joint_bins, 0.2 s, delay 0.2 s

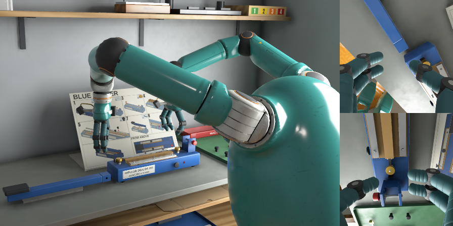R joints 122 47 -108 92 116 -69 78, 490 -93 136, 0 -1 -100, 95 -31 0, 40, tips 0 -33 132, 12 23 131, -12 24 131. L joints 121 59 -113 85 -61 70 -14, 534 216 149, 0 -1 -100, 58 -81 1, 39, tips 0 29 145, 12 -28 147, -12 -28 147. Torso joints 471. Base. Camera -426 1056 578, 61 -75 -24, -77 -63 2

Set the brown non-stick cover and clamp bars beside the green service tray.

121 107 129 109 127 130 130 56 128 130 128 128 128 128 128 128 128 127 127 128 127 128 128 128 80 128 128 128 128 128 128 128 128 128 129 128 128 128
